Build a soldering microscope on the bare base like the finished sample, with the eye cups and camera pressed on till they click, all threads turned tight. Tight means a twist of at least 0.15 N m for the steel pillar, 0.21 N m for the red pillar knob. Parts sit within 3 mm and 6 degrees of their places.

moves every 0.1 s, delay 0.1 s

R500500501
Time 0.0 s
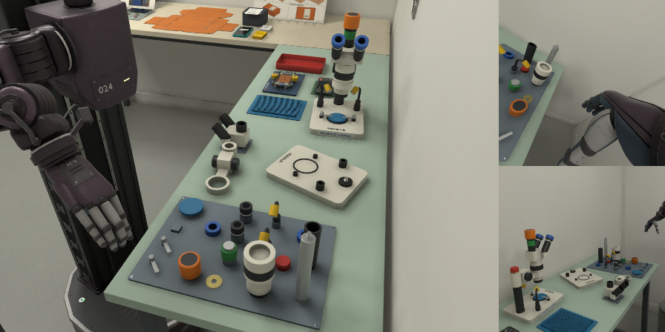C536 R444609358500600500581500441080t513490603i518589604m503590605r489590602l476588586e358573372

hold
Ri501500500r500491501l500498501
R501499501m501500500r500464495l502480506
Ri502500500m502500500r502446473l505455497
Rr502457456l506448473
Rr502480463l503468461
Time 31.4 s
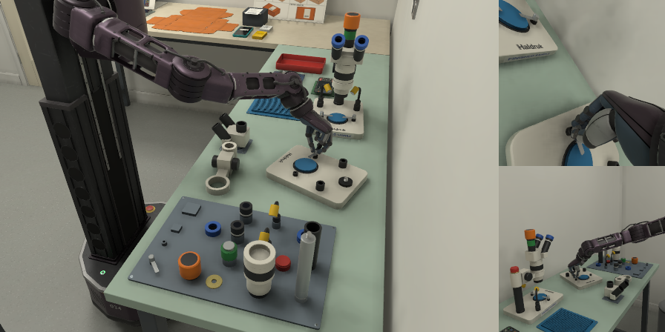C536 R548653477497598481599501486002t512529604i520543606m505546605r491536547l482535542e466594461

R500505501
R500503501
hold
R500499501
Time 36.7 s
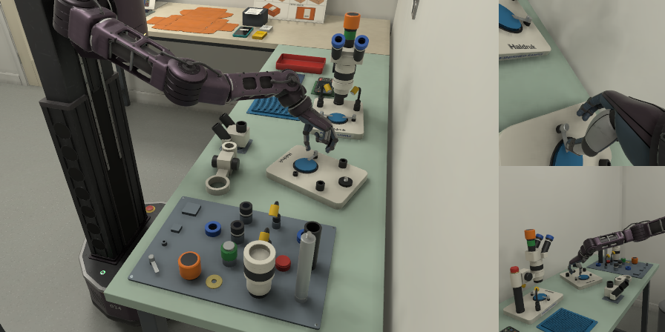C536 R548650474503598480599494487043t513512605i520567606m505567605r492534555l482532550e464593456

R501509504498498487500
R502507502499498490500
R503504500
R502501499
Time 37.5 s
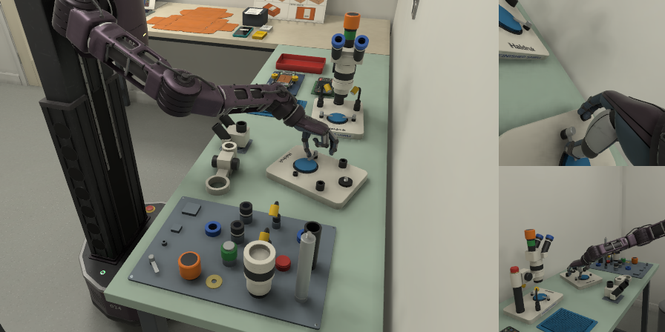C536 R549653474520596478597477491047t513509605i520569606m505570605r492534555l482532550e460599454

R498496501
R498492501
R497489500
R497489498
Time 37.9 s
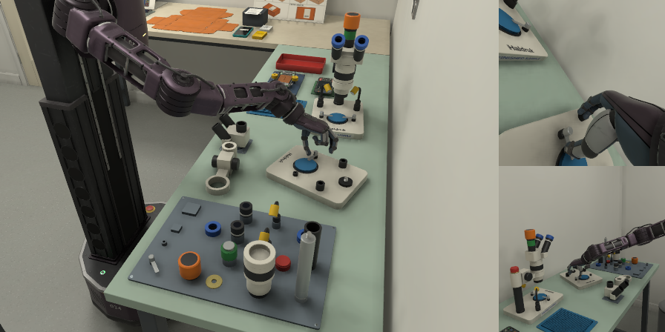C536 R549651474520596478597477491047t513509605i520569606m505570605r492534555l482532550e460599453

R497490495
R498493494
R499496495e499495495
Re500496497
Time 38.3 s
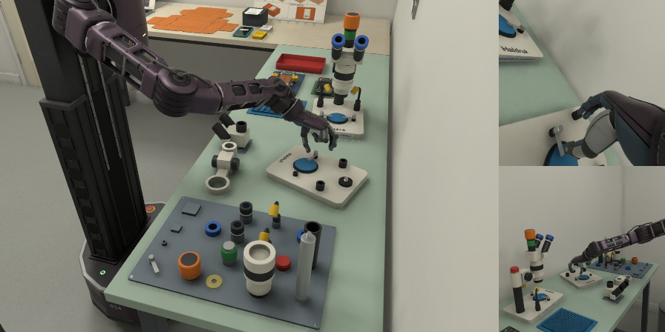C536 R548648471520596478597477490047t513509605i520569606m505570605r492534555l482532550e459597450

R499499500
hold
hold
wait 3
R493498496500498500500t500511500i500489500m500488500
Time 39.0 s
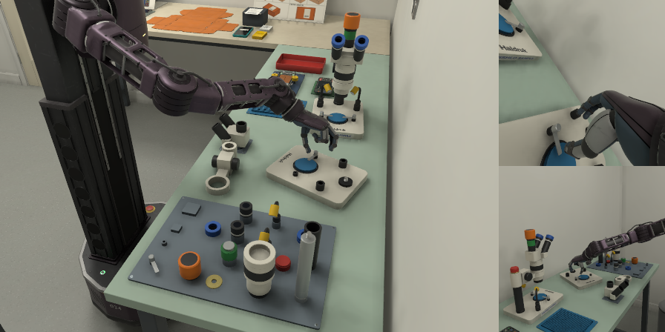C536 R548648471520596478597477491047t513509605i520569606m505570605r492534555l482532550e459596449

R486497490500495500500
R475495481500491501500t500503500i500499500m500499500
R466495473500487502500t500508498i500497499m500498499r500500499l500500499
R461494468500485503500t500502499i500497499r500499500l500501500e463483456
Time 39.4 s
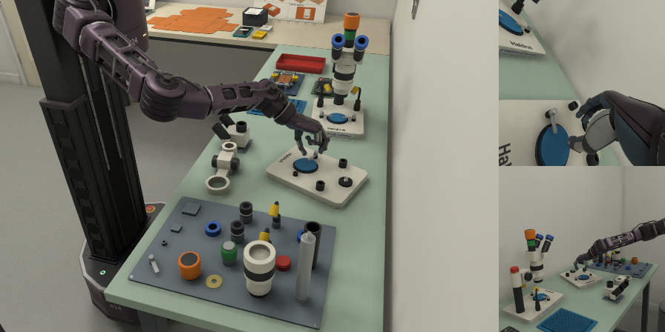C536 R541646465521596480598478500032t513517605i520562606m505562605r492534555l482532550e453595441

R458494466500484503500t500508499i500492499m500493499r500500499l500501499e460479458
R457495466499483503500t501510498i499492499m500493499r500500497l501501498e458477462
R457496466499484503500t501512497i499493498m500493498
R457496465500484503500t500496501i500502501m500502501r500500502l500500501
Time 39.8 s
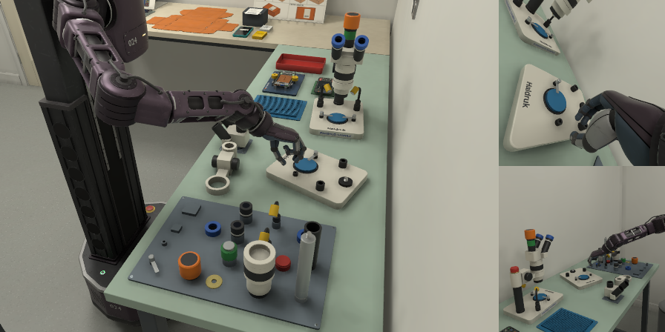C536 R523645450522596484596482523015t513527603i519554604m505555604r492534553l482534548e437588423

R457496465500484504500r500500502l500499502
R458497466499485504500m500504502
R460499467499487503500r500500501
R461499467499488502500i500501500
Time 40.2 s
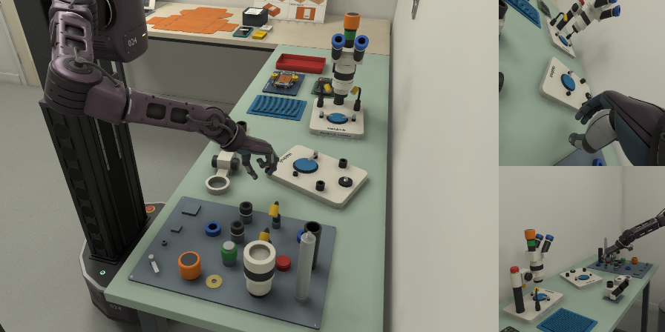C536 R506644435520597488589487544023t513522604i520557606m505558605r492534555l482533550e421576414

R462500467499488502500
R461500467498487503500
R460501467498487503500
R459501466498487502500
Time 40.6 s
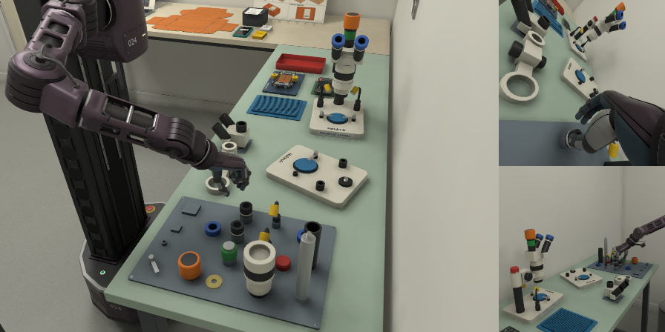C536 R489644420519598489580491559024t513521604i520558605m506558605r492534555l482533550e406573410

R459502466498487502500
R458504465498488502500
R459505464498488502500
R459506464498489502500
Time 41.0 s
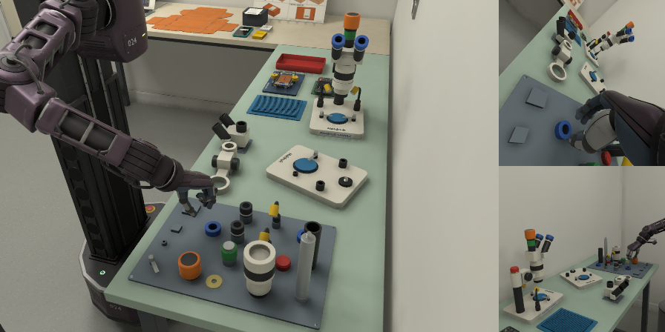C536 R471645405518598490569495572024t513521604i520558605m506558605r492534555l482533550e395573410

R460508466498489502500
R463509468497490502500
R468509472497491502500
R477507479498493502500
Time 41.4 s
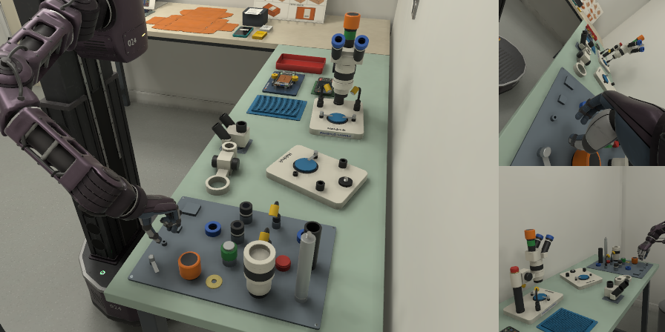C536 R455649390517598490557498582024t513521604i520558605m505558605r492534555l482533550e392574410

R486505487499496501500
R493503495
hold
R500500501
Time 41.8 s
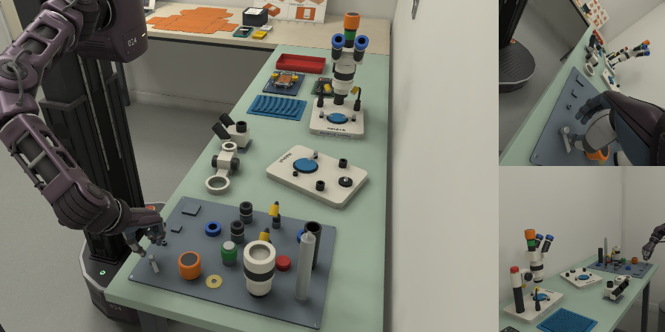C536 R449651385517598490553499585024t513521604i520558605m505558605r492534555l482533550e393576410

hold
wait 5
R500503501
R500507501500499501500e507501501
R500512502
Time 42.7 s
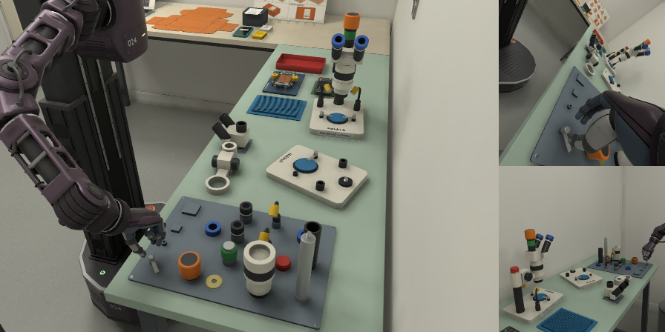C536 R449651385517598490553500585024t513521604i520558605m505558605r492534555l482533550e394576410

R501514501
R501513502
R500508501
R500504501
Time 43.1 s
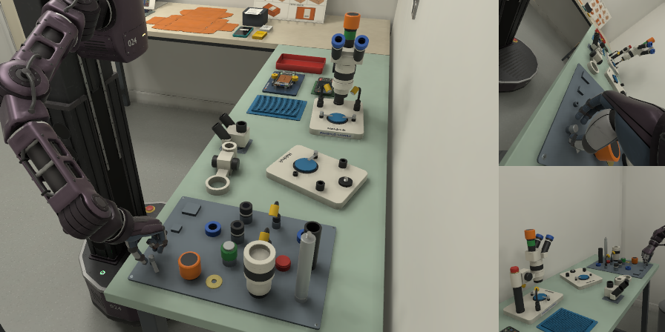C536 R450657385516598490552500585024t513521604i520558605m505558605r492534555l482533550e397578411

hold
hold
hold
Rt500505500i500494500m500495500
hold
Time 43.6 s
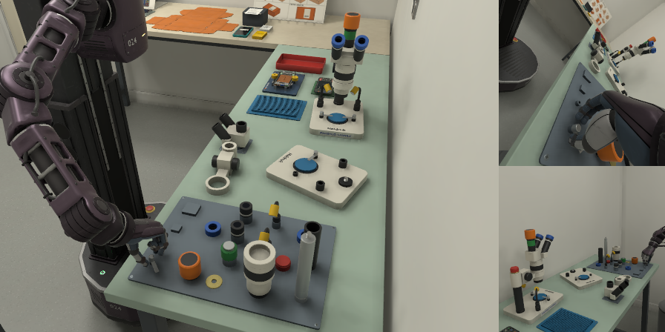C536 R450658385516598490552500585024t513521604i520558605m505558605r492534555l482533550e398579411

Rt500505500i500494500m500495500
Rt500504500i500494500m500494500
Rt500504500i500494500m500495500
Rt500504500i500494500m500494500
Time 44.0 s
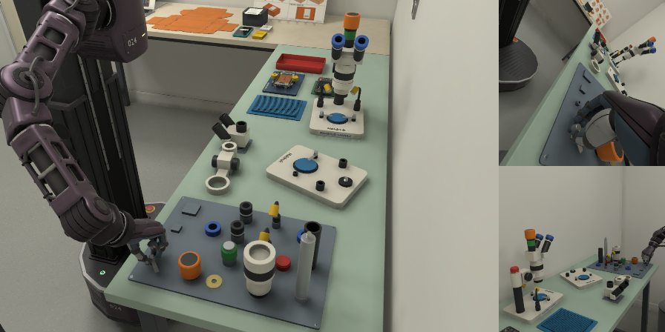C536 R450658385516598490552500585010t513527604i520550606m506550606r492534555l482533550e398579411

Rt500499500i500493500m500494500
Rt500499500i500499499m500494500
Rt500505499i499497499m500499499
Rt501513497i499496498m499498498r500500498l500500499
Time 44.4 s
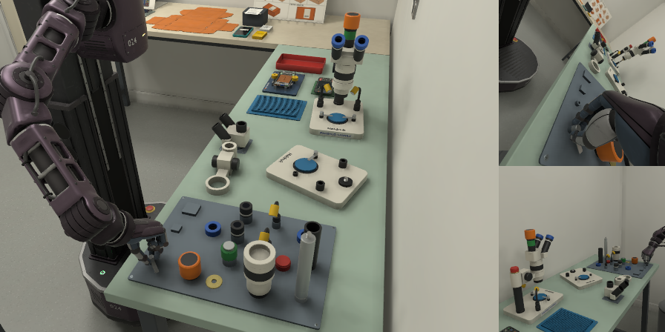C536 R450658385516598490552500585007t513526605i520546606m506545606r492534555l482533550e398579411

Rt501517495i499493498m499497497l501500498
Rt501512496r500500497
Rl501500498
Rr500500498l500500498
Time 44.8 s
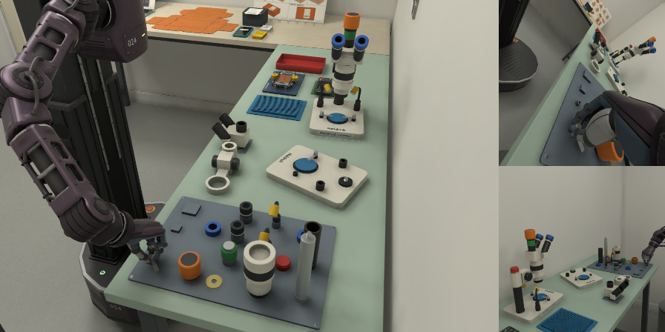C536 R450658385516598490552500585003t513530604i521546606m505546605r492534553l483533548e398579411

Ri497493497r500500498l500500498
hold
Rr500500498l500500498
hold
